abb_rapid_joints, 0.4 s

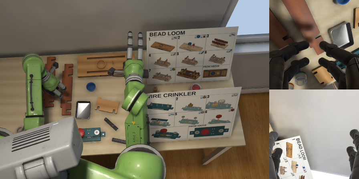R joints -10 -61 96 97 159 74 169, 541 -118 437, 93 15 -34, 36 -11 93, 126, tips 18 -74 147, 18 74 147, -18 74 147, -18 -74 147. L joints 11 -22 76 51 67 -143 120, 458 226 116, -6 -18 -98, -33 -92 19, 17, tips 18 16 147, 18 -17 146, -18 -17 146, -18 17 147. Torso joints 756. Base. Camera -25 -194 1469, 37 4 -93, 12 -99 0
T_ROB_R: MoveAbsJ [-9.9,-60.7,96.3,97.1,158.9,73.9,169.4], vmax, fine, tool0;
T_ROB_R: g_MoveTo 126.1;
T_ROB_R: Set_thumb [18.4,-73.9,146.6];
T_ROB_R: Set_index [18.4,73.8,146.7];
T_ROB_R: Set_middle [-18.4,73.7,146.7];
T_ROB_R: Set_ring [-18.4,-73.7,146.7];
T_ROB_L: MoveAbsJ [10.5,-22.1,76.4,51.1,66.6,-143.4,119.5], vmax, fine, tool0;
T_ROB_L: g_MoveTo 17.4;
T_ROB_L: Set_thumb [18.4,16.5,146.5];
T_ROB_L: Set_index [18.4,-16.9,146.2];
T_ROB_L: Set_middle [-18.4,-16.9,146.2];
T_ROB_L: Set_ring [-18.4,16.8,146.8];
Set_torso [755.9];
Set_base [0.0,0.0,0.0];

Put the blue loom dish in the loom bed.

T_ROB_R: MoveAbsJ [-10.0,-60.7,96.3,97.1,158.9,73.9,169.4], vmax, fine, tool0;
T_ROB_R: Set_thumb [18.4,-73.8,146.7];
T_ROB_R: Set_index [18.4,73.6,146.7];
T_ROB_R: Set_middle [-18.4,73.6,146.7];
T_ROB_R: Set_ring [-18.4,-73.6,146.7];
T_ROB_L: MoveAbsJ [9.1,-20.6,76.1,49.9,66.3,-142.7,120.5], vmax, fine, tool0;
T_ROB_L: g_MoveTo 17.6;
T_ROB_L: Set_thumb [18.4,16.9,147.2];
T_ROB_L: Set_index [18.4,-17.3,146.3];
T_ROB_L: Set_middle [-18.4,-17.3,146.3];
T_ROB_L: Set_ring [-18.4,17.5,146.3];
Set_base [-0.1,-0.2,0.0];
